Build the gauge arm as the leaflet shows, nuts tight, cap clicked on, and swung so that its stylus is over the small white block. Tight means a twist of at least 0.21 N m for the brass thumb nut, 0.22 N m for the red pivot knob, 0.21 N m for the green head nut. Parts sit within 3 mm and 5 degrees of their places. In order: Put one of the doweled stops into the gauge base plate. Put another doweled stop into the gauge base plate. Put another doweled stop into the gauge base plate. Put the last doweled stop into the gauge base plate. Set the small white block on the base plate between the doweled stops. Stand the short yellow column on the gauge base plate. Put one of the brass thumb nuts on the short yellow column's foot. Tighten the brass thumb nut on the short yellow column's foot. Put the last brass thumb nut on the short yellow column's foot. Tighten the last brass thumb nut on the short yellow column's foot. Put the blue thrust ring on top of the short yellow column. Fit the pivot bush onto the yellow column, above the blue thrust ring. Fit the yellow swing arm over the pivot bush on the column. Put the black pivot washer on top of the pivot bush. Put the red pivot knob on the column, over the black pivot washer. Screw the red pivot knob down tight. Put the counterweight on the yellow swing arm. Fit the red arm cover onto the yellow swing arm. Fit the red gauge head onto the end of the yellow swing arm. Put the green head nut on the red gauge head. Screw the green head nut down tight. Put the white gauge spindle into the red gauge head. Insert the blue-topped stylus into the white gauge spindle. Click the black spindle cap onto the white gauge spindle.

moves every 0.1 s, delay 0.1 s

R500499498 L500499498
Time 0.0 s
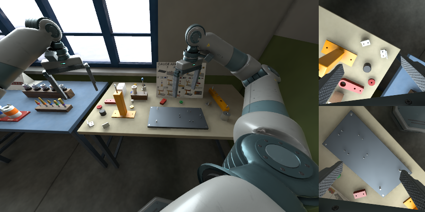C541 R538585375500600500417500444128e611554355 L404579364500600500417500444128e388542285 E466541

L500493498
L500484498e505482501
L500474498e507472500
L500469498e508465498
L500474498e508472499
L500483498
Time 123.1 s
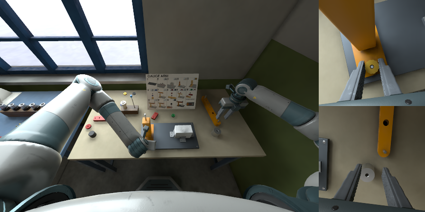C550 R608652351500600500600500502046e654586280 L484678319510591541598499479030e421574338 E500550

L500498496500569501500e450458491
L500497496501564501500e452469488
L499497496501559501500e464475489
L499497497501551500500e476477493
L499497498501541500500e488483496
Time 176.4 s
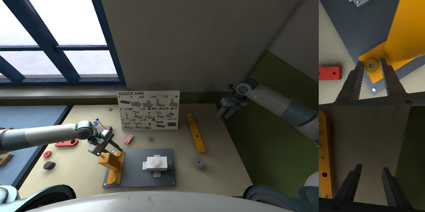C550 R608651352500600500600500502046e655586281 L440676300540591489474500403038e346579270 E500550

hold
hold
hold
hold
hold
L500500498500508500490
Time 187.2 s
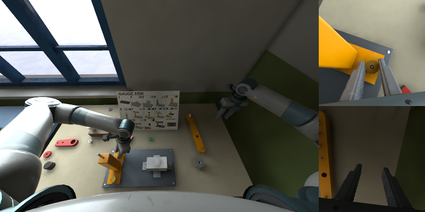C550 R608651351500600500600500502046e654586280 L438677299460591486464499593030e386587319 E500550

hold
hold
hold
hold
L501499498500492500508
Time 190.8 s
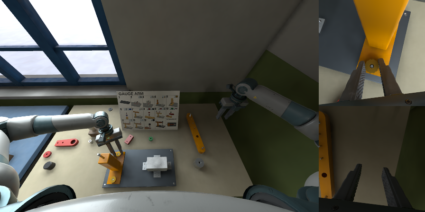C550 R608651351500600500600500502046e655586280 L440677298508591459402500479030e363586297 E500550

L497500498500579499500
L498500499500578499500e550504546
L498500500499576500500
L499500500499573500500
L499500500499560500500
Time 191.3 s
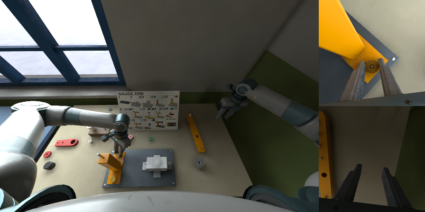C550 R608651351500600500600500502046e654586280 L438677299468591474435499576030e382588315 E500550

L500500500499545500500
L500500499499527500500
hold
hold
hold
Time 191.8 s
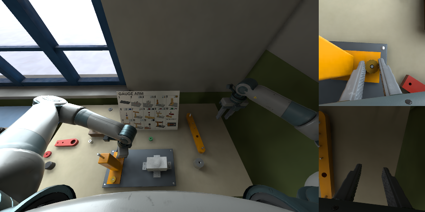C550 R608651351500600500600500502046e654586280 L438677299458591493480499598030e388588320 E500550

hold
L501500498499492499508
L501500497499482499500
L501500497500464499500e482499488
L500499497500447499500
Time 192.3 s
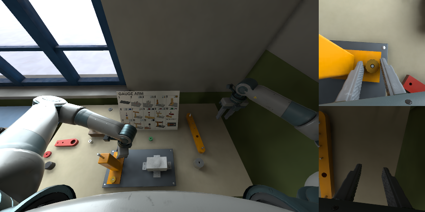C550 R608651351500600500600500502046e654586280 L438677299460591488470500595038e385588318 E500550

L500499498500434499500
L501499498500427499500e457496465
L501500498500424500500
L502499499500423500500
L502499499500422499500
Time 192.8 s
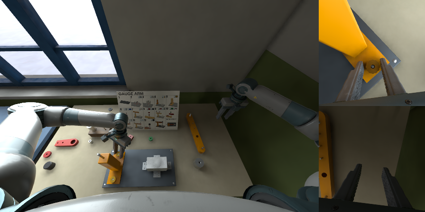C550 R608651351500600500600500502046e655586280 L439677298485591461406500534038e369587304 E500550

L502499500500422499500e450490441
L502499500500422499500
L502499501500423499500
L501499501500425499500
L501499501500430499500
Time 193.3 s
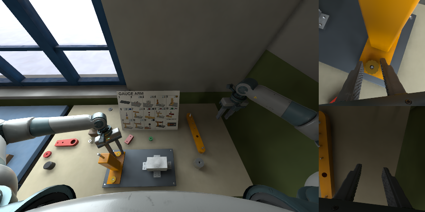C550 R608651351500600500600500502046e655586280 L440677299528591469425500433038e351583280 E500550

L501499501500443499500
L501499500500457499500
L501499500501474499500
hold
hold
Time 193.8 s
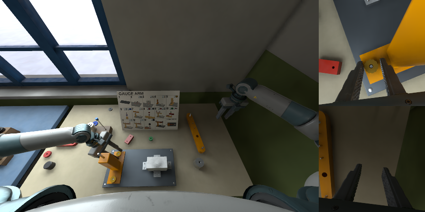C550 R608651352500600500600500502046e655586281 L440677300541591493483500401038e345580267 E500550

hold
hold
hold
L500499498500508500490
L500499498500518500500e505499516
L500499498500535500500
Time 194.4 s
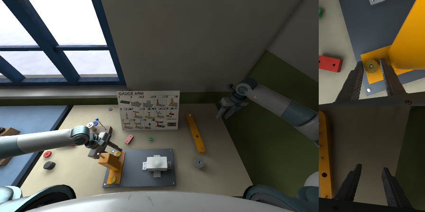C550 R608651352500600500600500502046e655586280 L440677299542591494484501401036e345580266 E500550

L499499496499551500500
L499499496500564500500
L499499496500572500497
L498499496500576500497e541513565
L498499497500578500497e547512566
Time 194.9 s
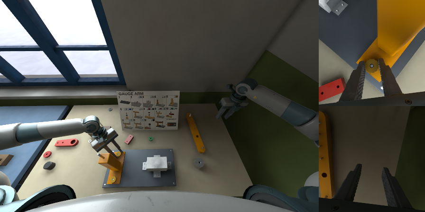C550 R608651351500600500600500502046e655586280 L440677299525591466419500441030e355584287 E500550

L497499497500578500500
L497499498500578500500
L497499499500578500500e551505553
L497499500500578500500
L498499501500577500500
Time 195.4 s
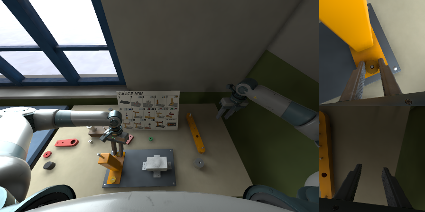C550 R608651351500600500600500502046e654586280 L439677298482591462410500543030e374588309 E500550

L499499501500573500500
L500499501500560500500e534499526
L500499500499544500500
L501499500499526499500
L501499499499513499500
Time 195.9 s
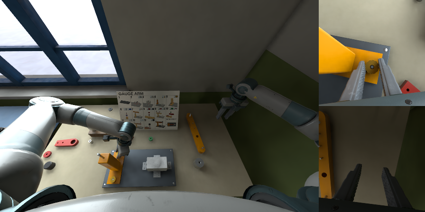C550 R608651351500600500600500502046e654586280 L438677299459590489473499596030e387588319 E500550

hold
hold
hold
L501499498500492500508
L501499498500483500500
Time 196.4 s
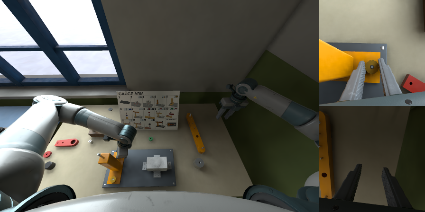C550 R608651351500600500600500502046e655586280 L438677299458591492480500598030e388588320 E500550

L501499498500465500500
L500500497500449499500
L500500497500436499500e463499472
L500500497500429499500
L501500498500426499500
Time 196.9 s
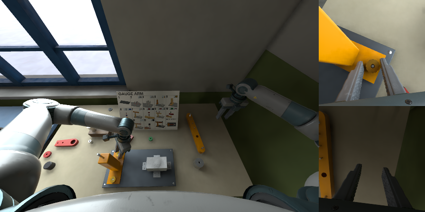C550 R608651351500600500600500502046e654586280 L438677298470591470430500571038e377588311 E500550

L502499499500425500500
L502499499500424500500e452492449
L502499500500424500500
L502499501500424499500
L502500501500425499500
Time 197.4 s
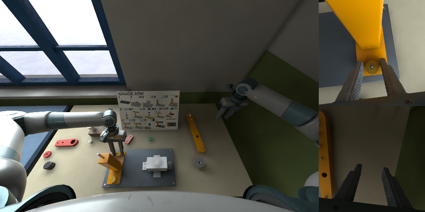C550 R608651351500600500600500502046e655586280 L440677298510591459403499475038e358586291 E500550

L502499501500427499500
L501499501500431499500
L501498501500444499500e477487456
L501498500501459499500
L501499500501476499500
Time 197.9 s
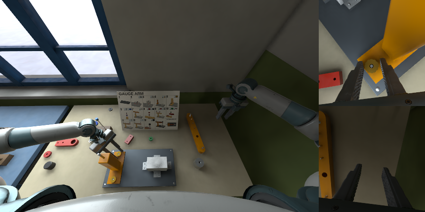C550 R608651352500600500600500502046e655586280 L440677300539591484462500407038e346581271 E500550

hold
hold
hold
L500499498
hold
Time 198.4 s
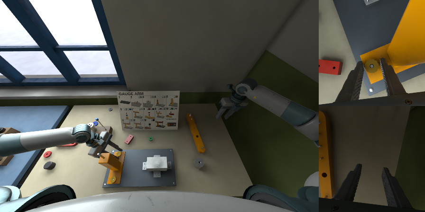C550 R608651352500600500600500502046e655586280 L440677300541591491477501403038e345580268 E500550

L500499498500504500463
L500499499500511500500
L500500497499524500500
L500500497500540500500
L499500496500554501500
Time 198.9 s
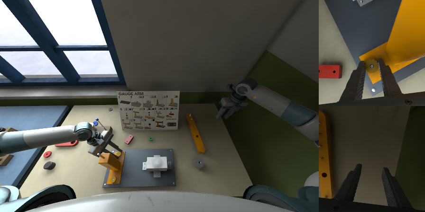C550 R608651352500600500600500502046e655586280 L440677299539591482457500410029e347581272 E500550

L499500496500565501500e531512557
L498500496500570500500e538512562
L498500497500573500500e543512563
L498500497500573500500
L498500497500574500500
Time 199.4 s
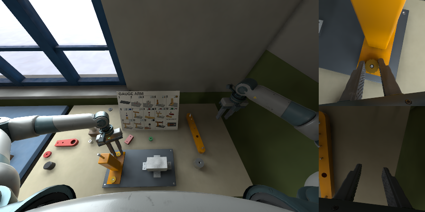C550 R608651351500600500600500502046e654586280 L440677298512591460404500471029e357585290 E500550

L497500498500572500500e548506552
L498500498499570500500
L498500499499560500500
L499500500499547500500
L500500500499531499500
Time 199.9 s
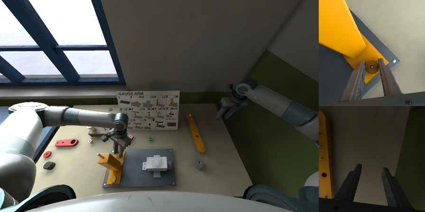C550 R608651351500600500600500502046e654586280 L438677298472591468424499564030e377588312 E500550

hold
hold
L501500499
hold
hold
L501500499501505500500
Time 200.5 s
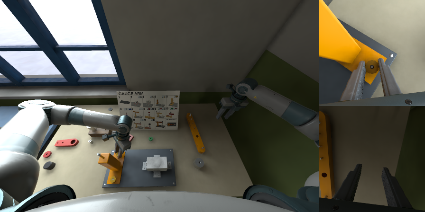C550 R608651351500600500600500502046e655586280 L438677299468590472433500575029e380588314 E500550

L501500499501509500500
L501500499500513499500
L501500499500514499500
hold
hold
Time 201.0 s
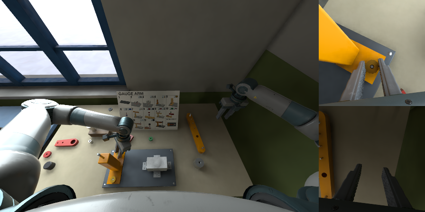C550 R608651351500600500600500502046e654586280 L438677299465591476444500583029e382588315 E500550

hold
hold
L500499499500500500500
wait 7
L500499499500500500514
L500499499500500500512
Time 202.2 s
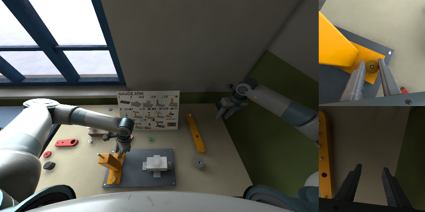C550 R608651351500600500600500502046e655586280 L438677299464591477446500584029e382588315 E500550

hold
L499500499
hold
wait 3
L500499499500505499460
L500499499500510499500
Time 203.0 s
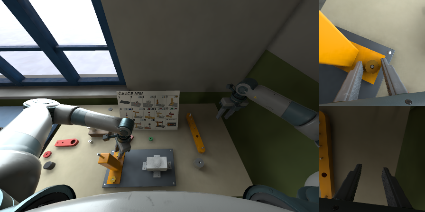C550 R608651351500600500600500502046e654586280 L438677299464590477446500584037e382588316 E500550

L501499499500514499500
L501499499500514500500
L501499499500511500500
hold
hold
